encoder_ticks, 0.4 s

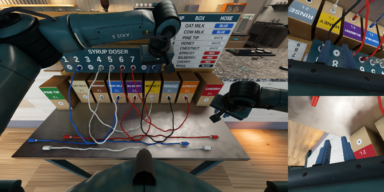R joints 110 75 -116 131 -120 88 -77, 402 -364 940, 35 -36 -87, 70 71 -1, 26. L joints 111 6 -89 86 -102 93 -92, 515 -35 1105, 53 7 -85, -15 99 -1, 26. Torso joints 365. Base. Head 0 41. Camera 113 0 1301, 75 0 -66, 0 -100 0
3297,2897,726,3543,683,3051,1171,26,3306,2116,1037,3025,889,3109,997,26,365,0,0,2048,2049,2518

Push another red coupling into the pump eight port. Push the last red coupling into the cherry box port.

3276,2874,720,3539,680,3074,1260,26,3385,2200,1000,3246,1000,3177,1286,26,365,0,0,2048,2049,2518
